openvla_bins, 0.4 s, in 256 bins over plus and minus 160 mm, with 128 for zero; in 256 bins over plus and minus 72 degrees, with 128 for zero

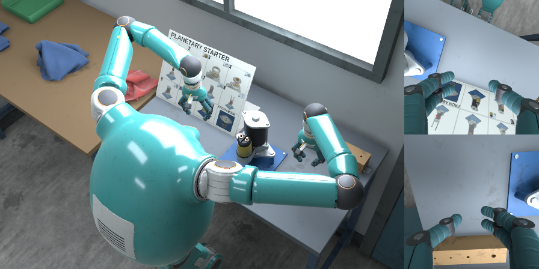R 364 87 1605, 8 63 77, -78 -45 44, 30, tips 0 -24 146, 12 23 147, -12 23 147. L -18 -79 1722, 8 62 78, -94 -21 27, 54, tips 0 36 145, 12 -35 146, -12 -35 146. Base. Camera 1465, -8 -63 -78

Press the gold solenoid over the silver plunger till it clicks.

128 128 128 128 128 128 60 128 128 128 128 128 128 128 128 128 118 132 147 128 128 128 108 128 128 128 128 128 128 128 128 128 128 128 128
